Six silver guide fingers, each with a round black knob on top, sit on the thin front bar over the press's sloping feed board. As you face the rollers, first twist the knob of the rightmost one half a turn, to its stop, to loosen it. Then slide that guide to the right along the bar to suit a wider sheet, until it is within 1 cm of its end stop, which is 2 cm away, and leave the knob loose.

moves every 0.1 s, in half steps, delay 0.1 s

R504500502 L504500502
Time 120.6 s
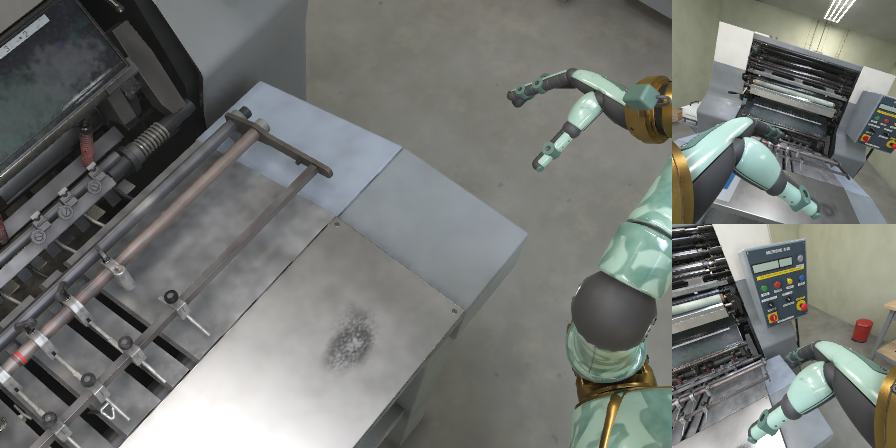C562 R556693382425563479488519598081t513490603i518589604m503590605e568681326 L513691263516546588598505479080t513510603i518411604m503411605e564711200

R504506502 L504506502
R503520500e496520498 L503518500e498518501
R503536500e496538498 L503534500e497536502
R501546502e496544498 L502546503e497546500
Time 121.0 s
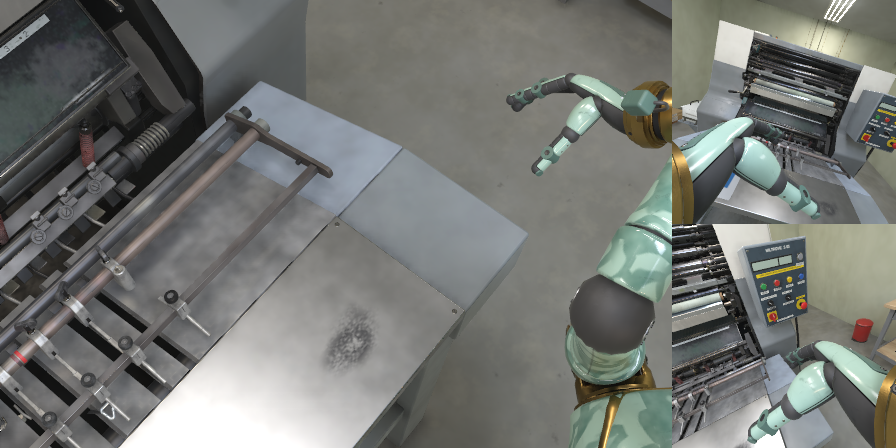C562 R556696382425563479488519598081t513490603i518589604m503590605e568683325 L513694263516545588598505479080t513510603i518411604m503411605e564713200

R501550502e495542496 L502550503e499546498
R501546502e496542498 L503544500e499542498
R504536502e498540501 L503536500e498536504
R504520502e500534503 L504520502e496526508
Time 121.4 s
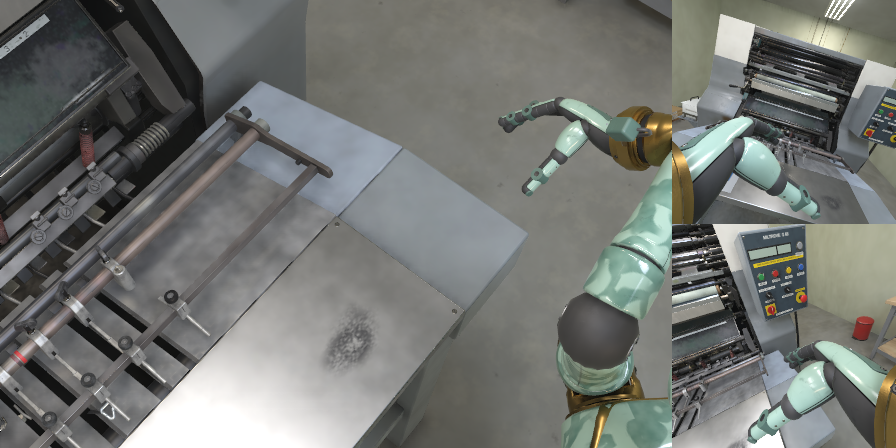C562 R556706382425563479488519598081t513490603i518589604m503590605e567692325 L513704263516545588598505479080t513510603i518411604m503411605e564723199

R504506502
hold
hold
hold
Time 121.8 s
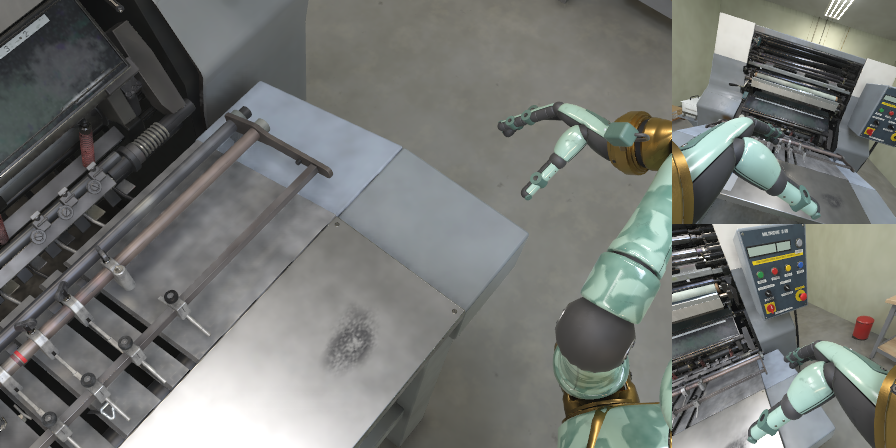C562 R556708382425563479489519598081t513490603i518589604m503590605e568696326 L513705263516546588598505479080t513510603i518411604m503411605e564726200

hold
Rm500499500
Ri498500500m500487500
Ri497500500m500460488
Ri496500500m501453471
Ri497500500m502464460
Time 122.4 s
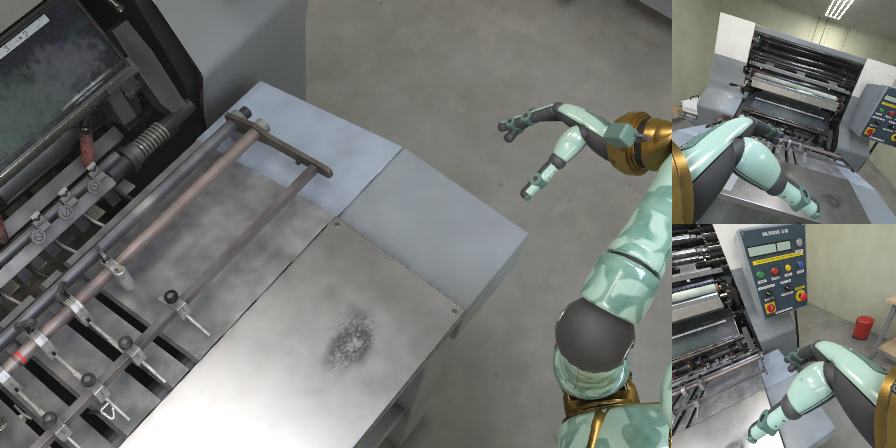C562 R556708382425563479488519598079t513490603i516589604m503573604e568696326 L513705263516545588598505479080t513510603i518411604m503411605e564726200

Rm502484469
Ri499500500
Rm500499494
hold
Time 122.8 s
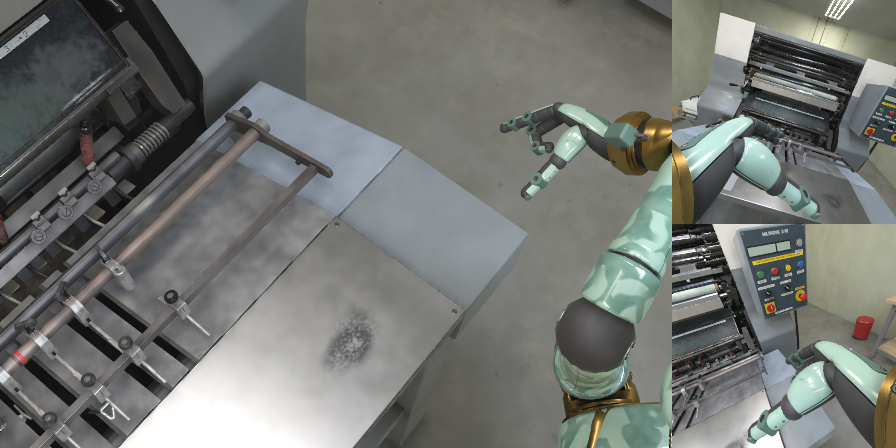C562 R556708382425563479488519598061t513489603i513589604m505537564e568696326 L513705263516545588598505479080t513510603i518411604m503411605e564726200

Rm500500499
Re483504510
Rt500501500i500499500e473506518
R487506500t500509501i500491501
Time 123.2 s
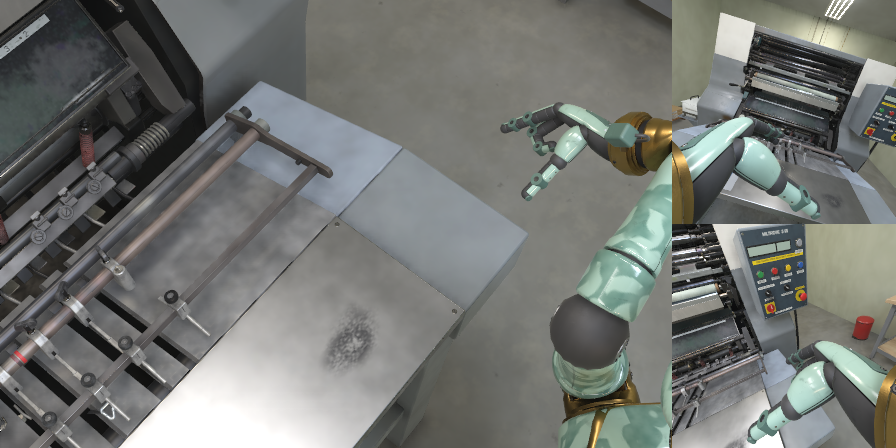C562 R556708382425563479489519598061t513489603i513589604m505537562e567696327 L513705263516545588598505479080t513510603i518411604m503411605e564726200

R464514495500502500500t500512501i500489501
R439524488500504500500t500515501i500485501
R418534484503506500500t500503501i500497501
R407538479503508500500t500511500i500489500m500500499e427558459
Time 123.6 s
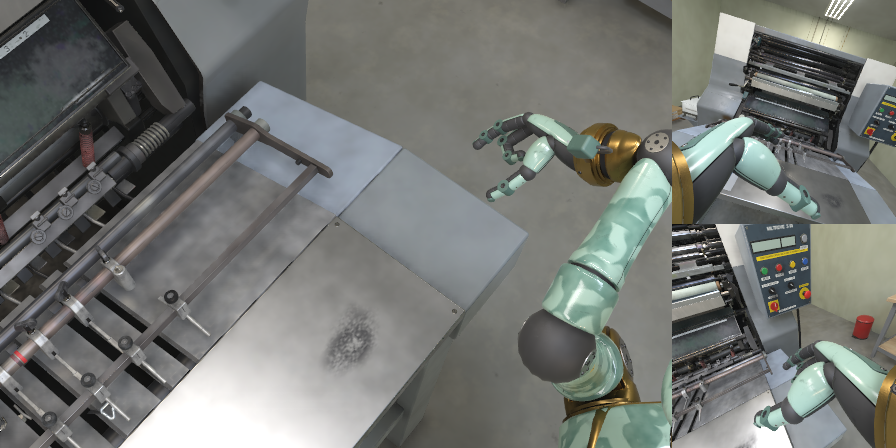C562 R546712380425563481491518598041t513503605i513575605m505537562e559700324 L513705263516546588598505479080t513510603i518411604m503411605e564726200

R406540481501508502500t500504500i500496500m500499500e422570469
R407540482501508502500t500501499i500498499m500500501e430578473
R409540485503508500500t500498500i500499500m500500501e439584475 L505500504
R409542485503508500500t500509499i500489499m500500499e448590477
